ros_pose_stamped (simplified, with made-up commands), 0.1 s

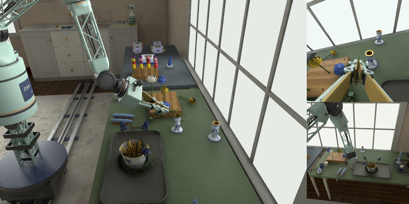R 941 -303 102, 78 18 -60, -7 -93 -36, 4. Base. Camera 849 -1296 689, 4 88 -48, 100 -6 -3
pose: {position: {x: 0.9411, y: -0.3031, z: 0.1022}, orientation: {x: -0.887, y: 0.111, z: -0.422, w: 0.152}}
gripper: {position: 0.0038}
base: {forward: 0.0000, left: 0.0000, turn_left: 0.000}

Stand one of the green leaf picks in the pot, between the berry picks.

pose: {position: {x: 0.9393, y: -0.3139, z: 0.1192}, orientation: {x: -0.882, y: 0.190, z: -0.397, w: 0.166}}
gripper: {position: 0.0000}
base: {forward: 0.0000, left: -0.0002, turn_left: 0.000}
